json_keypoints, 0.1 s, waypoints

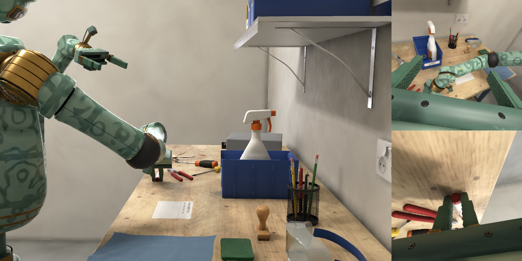R 569 -10 16, 39 42 -82, -74 67 0, 16. L 432 54 409, 24 -92 -32, -97 -23 -5, 110. Camera -306 -1157 392, 67 73 -14, 73 -68 0
{"right": {"points": [522.5, -60.6, 114.0, 582.3, -22.1, 15.7, 556.0, 1.9, 15.5]}, "left": {"points": [403.7, 164.4, 447.0, 369.0, 39.2, 405.5, 495.2, 69.5, 411.7]}}

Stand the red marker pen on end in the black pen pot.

{"right": {"points": [523.2, -61.5, 175.3, 579.1, -22.3, 76.2, 563.5, -9.4, 74.6]}, "left": {"points": [404.5, 164.4, 447.0, 369.7, 39.2, 405.5, 496.0, 69.5, 411.7]}}
